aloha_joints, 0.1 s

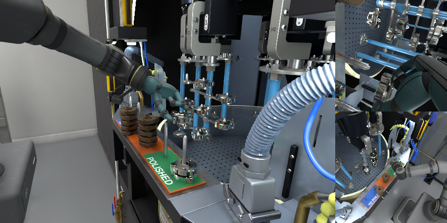R joints 73 50 91 122 -119 70 36, 522 -114 1006, 16 -78 -60, 98 20 0, 31, tips 13 9 105, 12 69 105, 6 38 53. Torso joints 524. Base. Camera 283 -549 1163, 41 86 -29, 90 -43 1
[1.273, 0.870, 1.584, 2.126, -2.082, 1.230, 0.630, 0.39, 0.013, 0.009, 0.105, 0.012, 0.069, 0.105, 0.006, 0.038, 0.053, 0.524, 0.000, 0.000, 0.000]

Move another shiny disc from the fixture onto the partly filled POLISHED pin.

[1.447, 0.885, 1.614, 2.164, -2.117, 1.151, 0.587, 0.20, 0.013, 0.029, 0.102, 0.015, 0.049, 0.102, 0.006, 0.037, 0.053, 0.524, 0.000, 0.000, 0.000]
